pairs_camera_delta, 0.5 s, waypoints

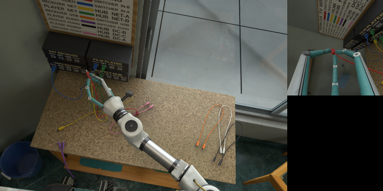R -222 -69 1021, -62 -68 40, -20 63 75, 13, tips 0 -22 200, 8 3 200, -7 5 200. Base. Camera 1419, 8 -44 -89

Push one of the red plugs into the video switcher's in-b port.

position x=-23 y=+28 z=+18 rotation rx=-0.1 ry=-0.1 rz=-0.3 grip=-4 index index_x=-13 index_y=-2 index_z=-4 middle middle_x=+13 middle_y=-2 middle_z=-4 | base forward=+0 left=+0 turn_left=+0.0
